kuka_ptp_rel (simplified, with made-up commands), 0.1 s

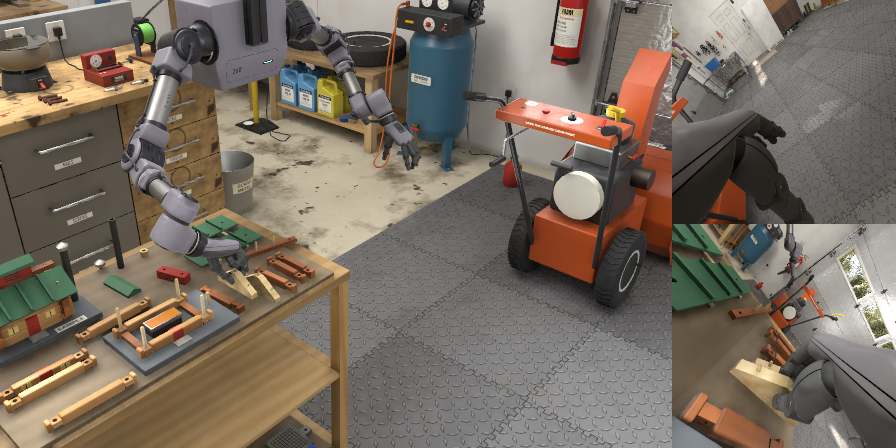R joints 18 42 71 90 -88 -107, 488 -443 809, 31 17 -93, 0 98 18, 12, tips 14 34 124, 22 60 125, 5 61 125, -11 40 61, -27 38 55. L joints -48 57 117 8 -30 50, 303 443 774, 0 0 -100, -100 0 0, 96, tips 15 12 123, 26 -105 124, 5 -106 125, -16 -106 122, -40 -102 103. Torso joints 439. Base. Camera 1642 -1295 1755, -60 63 -49, 73 68 -1

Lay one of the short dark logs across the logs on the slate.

R: PTP_REL {A1 -4.50, A2 2.43, A3 5.30, A4 1.10, A5 2.84, A6 1.60}
R: GRIP(0.2)
L: PTP_REL {A1 0.25, A2 -0.02, A3 -0.04, A4 0.30, A5 -0.10, A6 -0.29}
